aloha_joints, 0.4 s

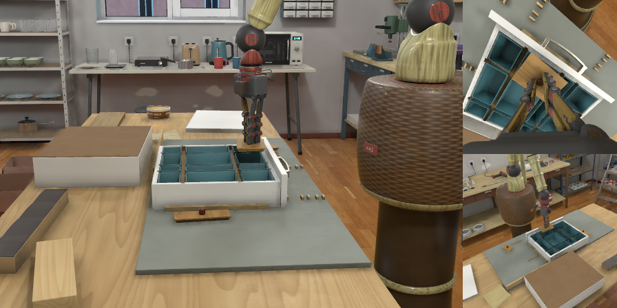R joints 20 18 42 95 1 25 -39, 499 -169 144, -1 1 -100, -31 95 1, 13. Torso joints 364. Base. Camera 1141 1200 509, -38 -89 -27, -92 39 0
[0.349, 0.320, 0.735, 1.652, 0.013, 0.440, -0.674, 0.10, 0.364, 0.000, 0.000, 0.000]

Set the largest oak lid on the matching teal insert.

[0.366, 0.349, 0.750, 1.638, -0.011, 0.405, -0.722, 0.00, 0.364, 0.000, 0.000, 0.000]
